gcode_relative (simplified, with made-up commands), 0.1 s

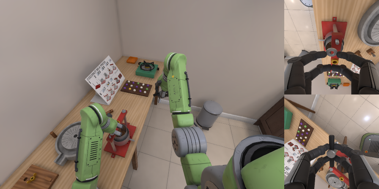R 592 -286 343, 31 1 -95, -95 -5 -31, 7, tips 19 -11 145, 18 12 146, -18 12 146, -18 -11 146. L 496 20 239, 29 -19 -94, 56 83 1, 21, tips 18 18 131, 18 -19 131, -18 -6 130, -18 6 130. Base. Camera 113 -24 842, 69 -21 -69, -29 -96 0

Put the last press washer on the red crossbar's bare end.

T1 G91 G1 X0.0 Y0.0 Z0.0 A0.0 B0.0 C0.0 S0.0
T2 G91 G1 X-0.3 Y4.8 Z-4.8 A0.0 B0.0 C0.0 S6.2
